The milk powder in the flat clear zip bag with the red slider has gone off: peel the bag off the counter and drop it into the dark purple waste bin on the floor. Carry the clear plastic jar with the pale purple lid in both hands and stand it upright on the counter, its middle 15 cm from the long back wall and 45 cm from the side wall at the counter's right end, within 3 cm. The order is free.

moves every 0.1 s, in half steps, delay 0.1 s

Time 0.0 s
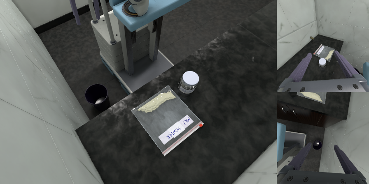C565 R448620390498595468424478439080e510530437 L575582381463549421408495540080e566529494

hold
R500502500 L500502500
R500510500e500510500 L500510500e500510500
R500522500e500522500 L500522500e500522500
R500534500e500536500 L500534500e500536500
R500546500e500546500 L500546500e500546500
R500558500e498552499 L500558500e501552498
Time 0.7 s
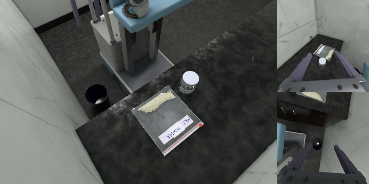C565 R448624390498595468424478439080e510532437 L575585381463549421408495540080e566531494

R500568500e494556498 L500568500e501556496
R500570500e494558498 L500570500e501558496
R500566500e498558499 L500566500e501560498
R500560500e500560500 L500562500e500560500
R500558500e500560500 L500560500e500560500
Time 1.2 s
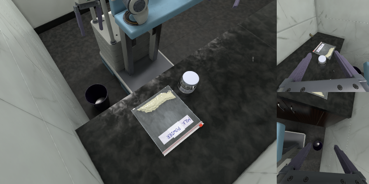C565 R448636390498595468424478439080e509542437 L575598381463549421408495540080e567542493

R500556500e502560501 L500556500e499560502
R500558500e502560501 L500558500e499560502
R500560500e500560500 L500558500e500560500
R500558500e500560500 L500558500e500560500
R500560500e500560500 L500560500e500560500
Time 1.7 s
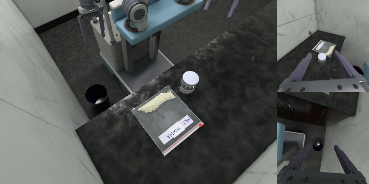C565 R448648390498595468424478439080e510554437 L575609381463549421408495540080e567553493

R500560500e500560500 L500560500e500560500
R500562500e500560500 L500562500e500560500
R500560500e500560500 L500562500e500560500
R500560500e500560500 L500560500e500560500
R500558500e502560501 L500558500e499560502
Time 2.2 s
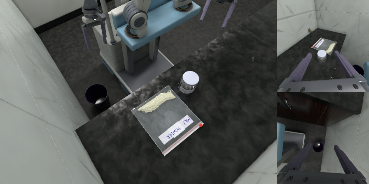C565 R448659390498595468424478439080e509565437 L575621381463549421408495540080e567565493

R500558500e502560501 L500558500e499560502
R500558500e502560501 L500556500e499560502
R500558500e502560501 L500558500e499560502
R500558500e500560500 L500558500e499560502
R500556500e502560501 L499556502e499560502
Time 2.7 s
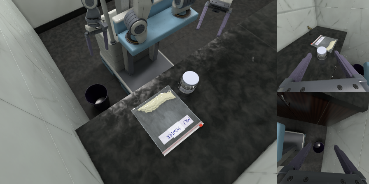C565 R448671390498595468424478439080e510577437 L575632381463549421408495540080e567576493

R499550502e506560502 L499550502e499560504
R499538502e506552502 L500538500e499552504
R500526500e506536502 L500526500e499536502
hold
R500506500
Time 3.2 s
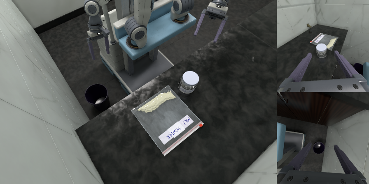C565 R448678390497595468424478439080e510587437 L575640381463549421408495540080e566587494

hold
hold
R515500478496496499494 L498510499500500500497
R533500453491492496484 L497518497501498498492
R559498420483484493500 L494530493
R579496397478480489490 L490540492503496497494
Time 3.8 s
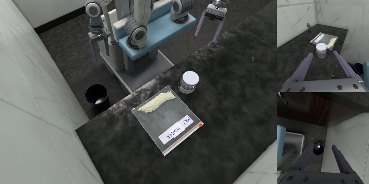C565 R450679386499594466425477438064e510588438 L574642381463550421408495540072e566587494

R592494384476476484500 L488546491
R604494377475476482490 L489548489503494497495
R608494377475474477500 L489548489503494497500
R614494379475474475490 L490548487503494497495
R617494382479472472500 L487550489503494497500
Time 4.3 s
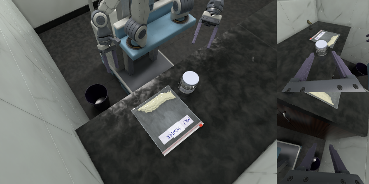C565 R468678365515587454432475431034e506588440 L572650379467552421407496537056e568587492

R621496386481472471491 L488550487503494497496
R624496391484472468500 L488550487503494497500
R629498396487472467492 L489548485503494497496
R632498403490470466500 L489548485504494495500
R638498410492470467493 L489548483506494496496
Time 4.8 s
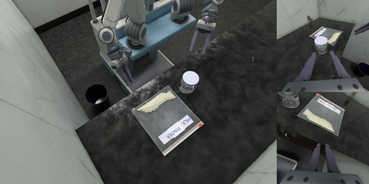C565 R491678344539577450441479422017e495587430 L570659376471554421406497533048e570587487

R641500418494470466500 L490548481506494496500
R647502426498472467497 L490546481505494498497
R651504438500472468500 L491546479505492498500
R654506451503472469495 L491546479506492496500
R658508465505474472500 L490544477506492496500
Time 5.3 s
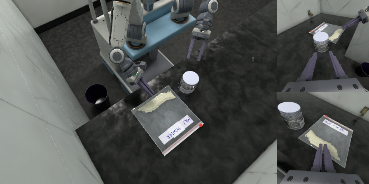C565 R518678329563566459454489412000e491589412 L568668373475557422404498529041e572587480

R655510477506476474500 L490542475506492496497
R641510490504480478500 L493536474504492495500
R620510501505486482500 L494530476503492497500
R593508508503490486500 L496522481503494497500
R569506510 L495516485
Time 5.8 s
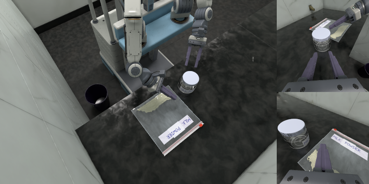C565 R545680326577557471466498406000e495593399 L567676368481560423403500523038e573588472

R542504508 L497510490503498499500
R522502504501498498500
hold
hold
hold
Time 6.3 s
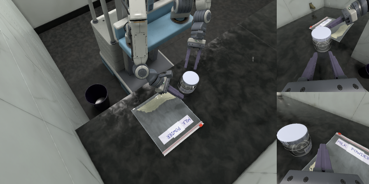C565 R552681327579555473468500405000e498594397 L566677366482562423402500522038e573588469

R513504505 L499508491
R526510510 L498514482
R540514520 L495522470
R547516529 L493522463
R542512531 L493518463
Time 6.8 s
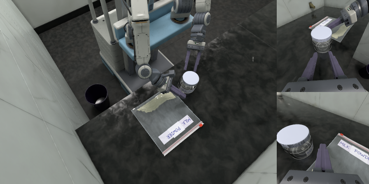C565 R556682329579555473468500405000e499594397 L566680364482562423403500522038e573589466

R533510532 L494512466
R522504526 L495506474
R514502520 L495502481
R508500514 L496500488
R505502508501498498500
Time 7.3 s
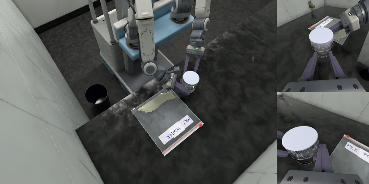C565 R561683333579555473467500405000e502594399 L565682358483562423402500522038e573591459

R503502508 L498498493498500499500
hold
hold
hold
hold
R502498507 L498492495
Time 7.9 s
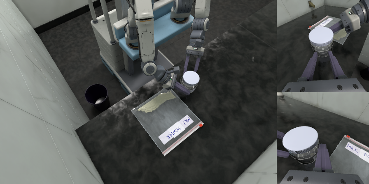C565 R562683334580554473468500405000e502594399 L565682358483562423402500522038e573591459

R502490507 L498482493
R502472507 L498466495
R502456505 L498452493
R502448505 L498444493
R502452505 L498446493
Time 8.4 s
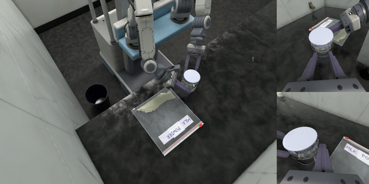C565 R562679334580554473468500405000e501593401 L565678358483562423402500522038e573590462

R502466507 L498460493
hold
hold
hold
hold
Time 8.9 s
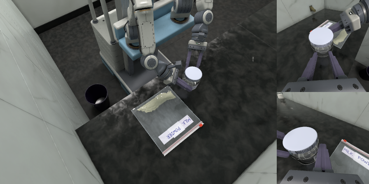C565 R561674334580554473468500405000e501591406 L565672358483562423402501522038e572589466

hold
R505500491500500500500 L502492479496500500500
R508498473 L505492459493502502500
R512498447500502500500 L509492433490504505500
R515496424500504500500 L514490409485506505500
R518496404500506500500 L518490389481506505500
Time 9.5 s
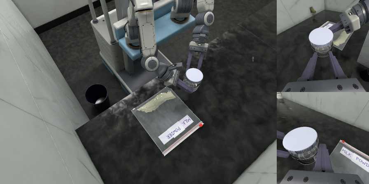C565 R562673330579554472467500406000e501592403 L566672354482560422403501523038e573590463

R519494390500508500500 L521490375478508507500
R520496381500508500500 L522490365476508506500
R522496378500508500500 L524492361476508506500
R523498376500508500500 L525492359476508506500
R523500376500508500500 L525494359476508508500
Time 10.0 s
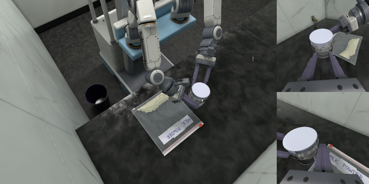C565 R565672309578554468462500407000e504598390 L570671333476550417404500528039e577597445

R523502376500508500500 L524496361476508508500
R523504376500508500500 L522498361477508508500
R523506376501508498500 L523500363477508508500
R523508376501508498500 L521504362477508508500
R522514378500508500500 L521510362477508508500
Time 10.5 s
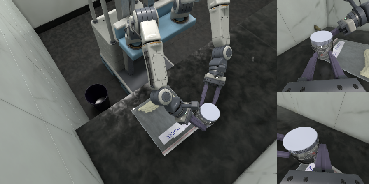C565 R569672284576554464457500410000e507611374 L575671307469537412406500533038e582612426

R520520381500508500500 L522516367477508508500
R519528396500508500500 L520524383480508507500
R519534413 L515528401483506506500
R515536435500504500500 L510532425487504506500
R512538453498504499500 L505534442490502505500
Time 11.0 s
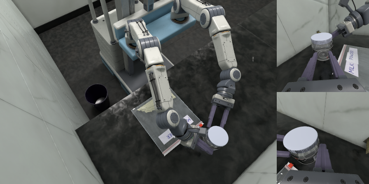C565 R572676262574555460453500412000e510632358 L579674284462524411408500539038e588638410

R509538471 L503534460
R508534484 L501530475
R509528493 L499524485
R507522498 L497518490497498501500
hold
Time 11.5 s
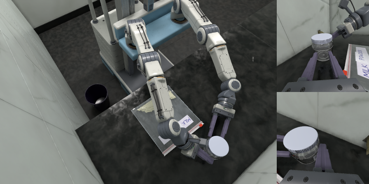C565 R573682255573554458451499413000e512646353 L581681277461520410408500540038e590657405

hold
hold
R507506505502498501500
hold
hold
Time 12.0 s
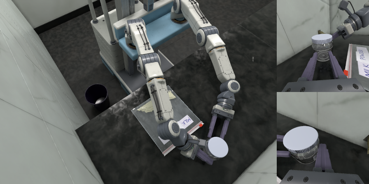C565 R573683254573554458450500413000e511648353 L581682276461519410408500540038e590659405

hold
hold
R504506500499500497500
R500504494498502495500 L498506499
R498502489495506492500 L502506507
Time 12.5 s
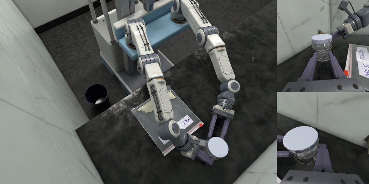C565 R573683254573553458450500413000e512648353 L581682276461518410408500540038e590659405

R493500484492508488500 L505504519
R479492481490510487500 L510494534
R463484484492510488500 L515484551503498499507
R444474495 L516476575508498497500
R429464511497504497510 L513470599513496494506
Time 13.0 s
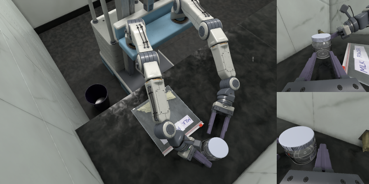C565 R570682251575546452446500416000e510645353 L582681281461519410408500539045e590650407

R419458531501504503500 L507466621518494492500
R417460554505508508515 L501464636521492491507
R422468573510516513500 L498464643525492490500
R429478588513526516516 L497464647525492490508
R440490595515532517500 L496466649527492491500
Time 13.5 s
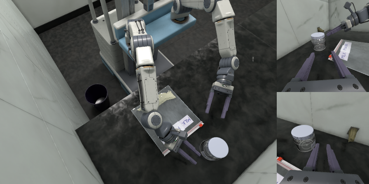C565 R555675259571549449441500419039e503627360 L583675304467531411406500535066e588620420

R446500599515534517515 L494466648528492489507
R452516597515536517500 L493466650530492490500
R455534594516536515504 L492466647530490490505
R463550580515530512500 L492468636527490491500
R470562559512522509500 L493472617524492492500
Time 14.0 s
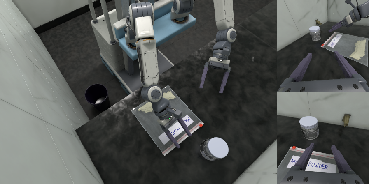C565 R545677276552560439424500435060e503606378 L582668332475549416404500529078e583599443

R481560538 L494480592519494495500
R490552520503508503500 L497486568514496497500
R495534509501504503500 L499492542510496497500
R499520504
hold
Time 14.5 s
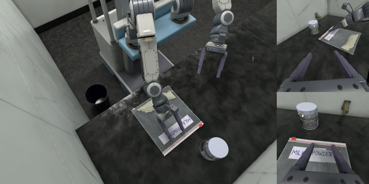C565 R542686283545564438419500441060e504603382 L581664348479558421403500526078e578591459

hold
L499498502
hold
hold
L500500500
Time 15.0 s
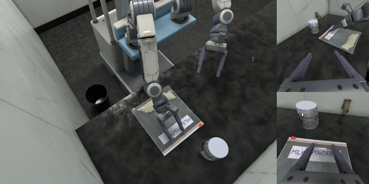C565 R542687283545564438419500441060e504604382 L581664349480559421403501525078e578591460

R502502501
R504506501
R506512502500498500500
R506514502
R504516501
R502516501
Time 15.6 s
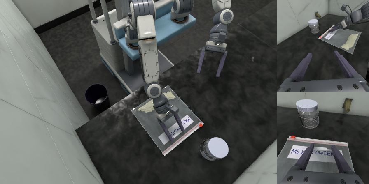C565 R543689283546564438420500441060e504604381 L581664349480559421403501525078e578591460

R502516501
R500516500
R500500500
R500500500502500501497
R500500500502500501509
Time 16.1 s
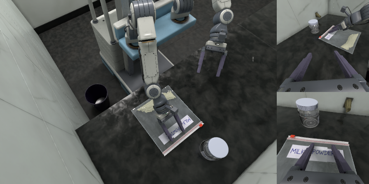C565 R543690283546564438420500440060e504605380 L581664349480559421403501525078e578591460

hold
hold
hold
R499502502
R499504502502500501490
R500504500502500501490
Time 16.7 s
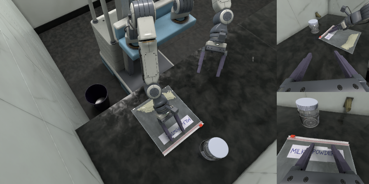C565 R543690283546564438420500440059e504605380 L581664349480559421403501525078e578591460

R500504500500500500490
R500504500500500500490
R500504500500500500490
R500504500502500501490
R500504500502500501490
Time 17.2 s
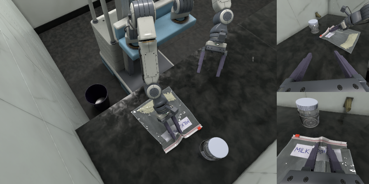C565 R543690283546564438420500441029e504605380 L581664349480559421403501525078e578591460

R500504500502500501490
R500504500500500500490
R500506500500500500490
R499506502500500500494
R499506502502500501495
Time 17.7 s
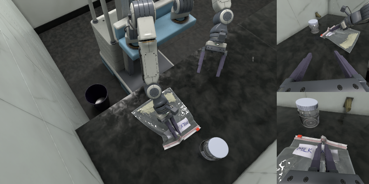C565 R543690283546564438420500440006e504605380 L581664349480559421403501525078e578591460

hold
hold
hold
hold
hold
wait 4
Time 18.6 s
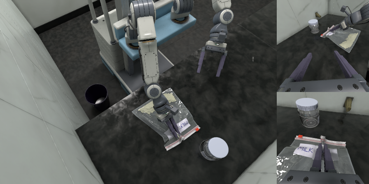C565 R543690283546564439420501440006e504605380 L581664349480559421403501525078e578591460

hold
R500506500499500502490
hold
hold
hold
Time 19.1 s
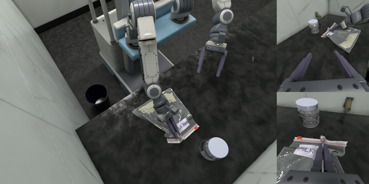C565 R543690283546564438420500441004e504605380 L581664349480559421403501525078e578591460

hold
R500506500502500501500
hold
hold
hold
hold
